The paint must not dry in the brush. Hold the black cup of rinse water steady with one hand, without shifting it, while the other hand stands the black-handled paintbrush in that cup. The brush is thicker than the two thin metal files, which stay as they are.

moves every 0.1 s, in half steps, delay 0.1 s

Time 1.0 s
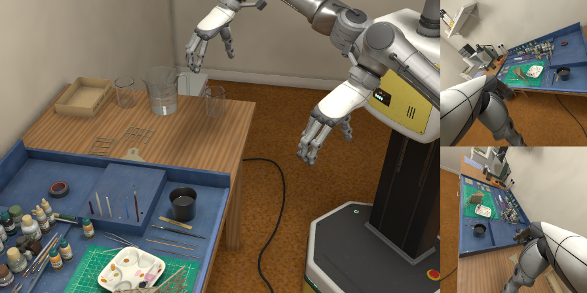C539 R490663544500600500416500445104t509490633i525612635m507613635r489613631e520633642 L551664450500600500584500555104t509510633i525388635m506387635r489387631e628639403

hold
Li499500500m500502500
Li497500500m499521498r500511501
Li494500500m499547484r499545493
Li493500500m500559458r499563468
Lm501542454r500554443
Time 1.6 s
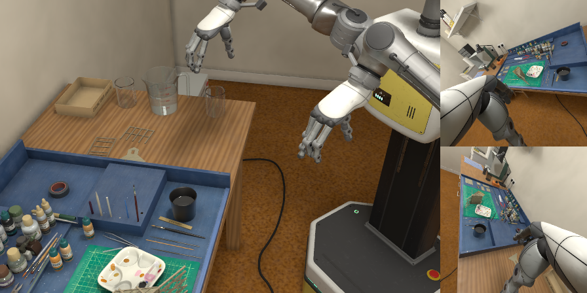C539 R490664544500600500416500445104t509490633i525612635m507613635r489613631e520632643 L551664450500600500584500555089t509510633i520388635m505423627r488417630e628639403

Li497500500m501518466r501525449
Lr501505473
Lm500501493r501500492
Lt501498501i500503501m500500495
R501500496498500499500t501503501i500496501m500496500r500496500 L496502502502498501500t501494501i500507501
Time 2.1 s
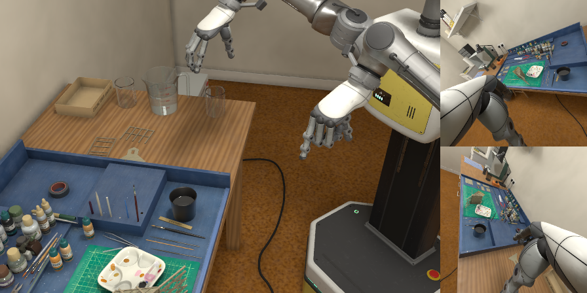C539 R490664544500600500416500445104t509490633i525612635m507613635r489613631e520632643 L551664450500600500584500555073t509510633i516388634m506453583r489457573e628639403

R496504489497500498500t501505501i500495501m500495500r500495500 L488506503502496504500t501491501i500510501r500500499
R489512479492500494500m500495500r500495500 L469516504504492505500t502490500i500510500
R478522466486500492500t500503501m500499500 L448526508507486508500t501493500i500510500
R473532457483500489500t500512502i500493501m500496500 L434538510507482510500i500510497
R471542453481500488500t499500500i500501500m500499500 L429550511507480513500t501498498i500511493
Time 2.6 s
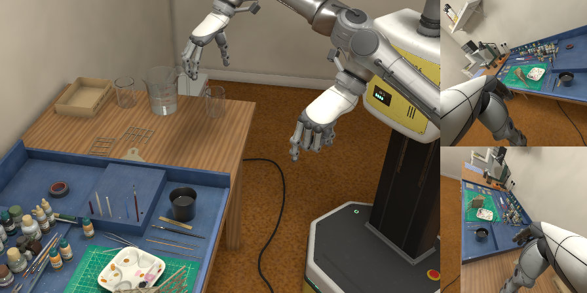C539 R487667538505600493416500445096t509495634i525607636m506608635r489608631e518634641 L542668452496600504579501561054t511498635i516403635m506453580r489457571e623641404

R472548454480500490500t500507501i500497501m500497500 L429560511507480513500t501495499i500510490
R472554454480502490500t499493498i500503499m500501500 L429566511509480514500t502491496i500510491
R471556453478502489500t499499500m500499500 L427568513509480514500t502490493i500509495
R472558451478500489500t499506500i500497500m500498500 L427568513509478514500t502490491i500504498
R472558451480500490500t500516501i499492501m500495500 L427570513507478513500t502490492i500503500
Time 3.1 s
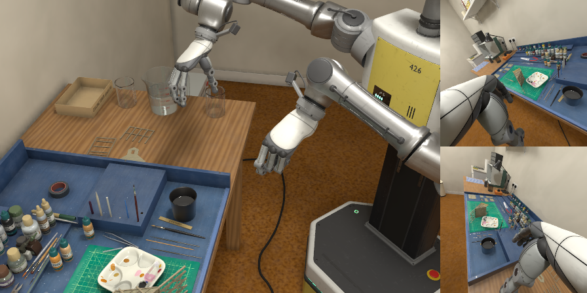C539 R479681525517596476416501445092t510497635i525606636m506605635r489607631e512643636 L521685455484598510566503575034t513487629i517420624m506453580r489457571e610651409

R471558453481502488500t500513501i500493501m500496500e477544470 L429570511507480513500t502491496i500501500
R470560450480502487500t499490498i500505499m500503500e477550467 L429570511509480514500t499495502i501508498m500500499r500500499
R470558450478500489500m500505500e479556469 L430568512509480514500t499504502i500501500m501500500r501500500
R472558451480500490500 L430568512507480513500t500502498i500499500
R471560453480502490500 L429570511507480513500t500499497m500500501r500500501e456560544
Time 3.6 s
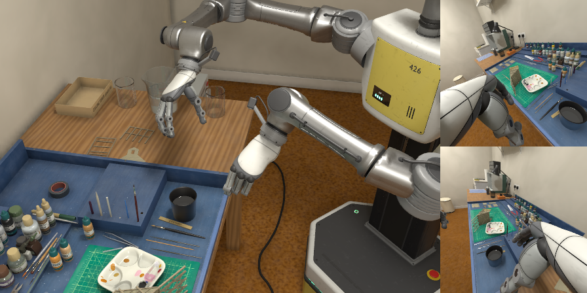C539 R471696511527588460417501445092t510498634i525606636m506606635r489607631e507655628 L501703458472595513551503586026t514481625i517425623m507453580r490457571e597663417

R474558452480502490500 L430568512508480516500
R474554455480500490500 L436564511508480516500t501496499
R478548460482500491500 L443556509507482513500t500493498i501507498m500500499r500500499
R481540465483502492500 L451548508507484510500t501486496i502514495m500500496r500500497
R487534470488502493500 L460538507504486508500t500500501i500499500m500501500r500500499
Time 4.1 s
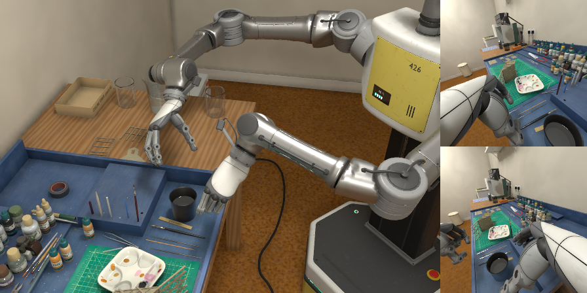C539 R463710499536577447417500444095t510495634i525607636m506606635r489607631e503672619 L483720461460591514535501594019t516475621i518426622m507453580r489457571e586676429

R490526477491502496500 L468530506502490507500t499504501m500500501r500500501
R492518484494502498500 L479520504502494507500
R497508488496500499500 L489512502
R500502493 L496506499500498503500e491498508
hold
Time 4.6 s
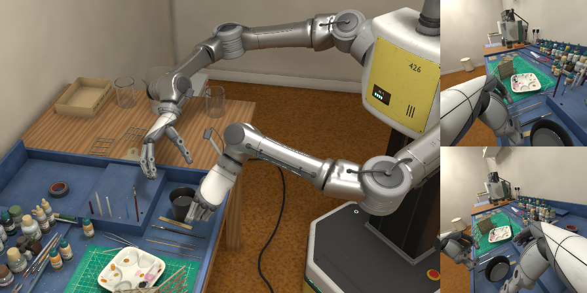C539 R461716494538572442417500445095t510495634i525607636m506606635r489607631e503681614 L475727462455588514529500596022t515476622i517423623m507453580r489457571e582680436

hold
hold
hold
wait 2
R506498499 L506496499
hold
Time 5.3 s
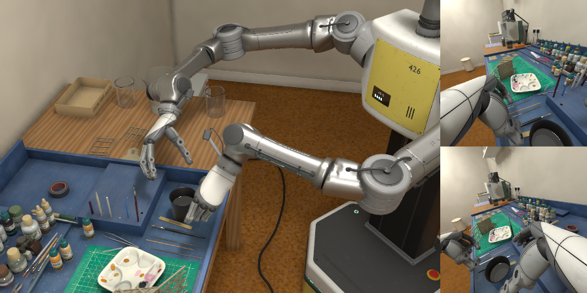C539 R461716493538572442417500445095t510495634i525607636m506606635r489607631e503682614 L475727462455588513528500596022t515476622i517423623m507453580r489457571e581679436

hold
R503496500
hold
R504500498t500501500i500499500m500498500r500498500 L503502500t500498500i500501500
R511514488t501504500i500496500m500495500r500495500 L503514500t501495500i500505500
R518532476i500496500 L504532498t502491500i501508500
R525552461t500502500i500499500m500499500 L502552497t500499500i500501500e494510511
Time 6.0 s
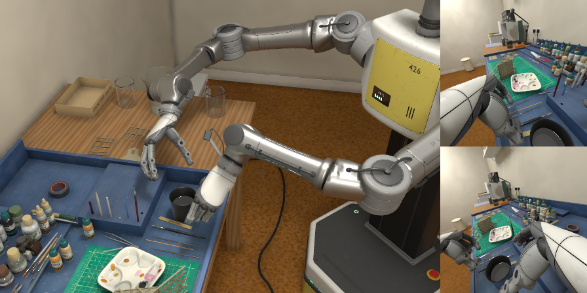C539 R462717493538572442417500445092t510497634i525605636m506605635r489605631e503683614 L475728462455588513528500596020t516475622i517424623m507453580r489457571e581680436

R530564455500502500500t500504500i500498500m500498500 L501562498500498500500t500496499i500504499m500500499r500500499e495512514
R530560457t500501500i500499500m500499500 L503560500t500499500i500501500m500500501r500500499
R525544467t500503500r500497500 L504554501500500500500t501496501i501504501m500500501r500500501
R517528478t500508501i500496501m500497500r500494500 L504542501t500497501i500504501m500500501r500500501e497514510
R513516487t500502500i500498500r500497500 L503530500t500498500i500502500e492498511
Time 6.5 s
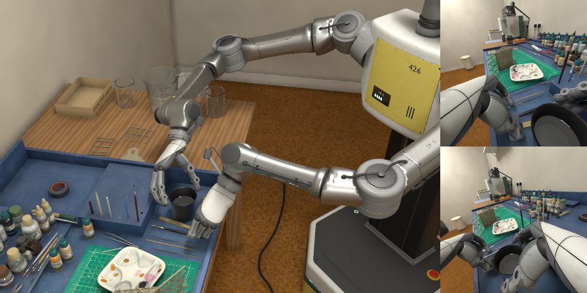C539 R468732483538572442416500445084t510501634i525602636m506601635r489602631e503689606 L475743462455588513528500596012t517469622i518429623m507453580r489457571e581685438

R506506495t501504500i500495500m500494500r500496500 L503518500t501493498i501507497m500500497r500500497e494496508
Rt501505499i500493499m500492500r500495500 L503510500t500499500i500501500m500499500r500500499
Rt501508500i500490500m500495500 L503504500m500500501
Rt500503500i500497500m500495500r500495500 Lm500500502
Rt500499500m500499500r500495500 Lt500500501i500501501r500500501
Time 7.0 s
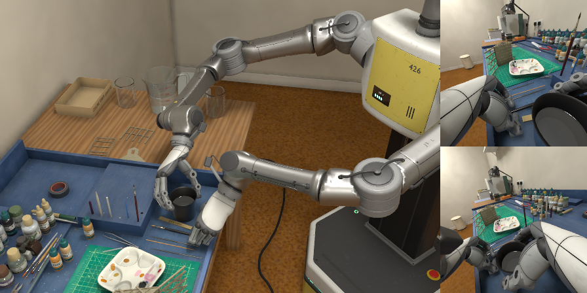C539 R469734481538572442416500445067t512510634i524593636m506593635r489594631e503691605 L475748462455588513528500596004t517464622i519434623m507453580r489457570e580685439

Rt500506500i500497500m500498500r500495500 Lt500496501i500504501
Rt501513499i500493499m500497499
Rt501516499i500491500m500495500 Lt501495500i501505500
Rt500515499 Lt501495500i501505500
Rt501516499i499490500m500493500r500497500 Lt501495500i501505500
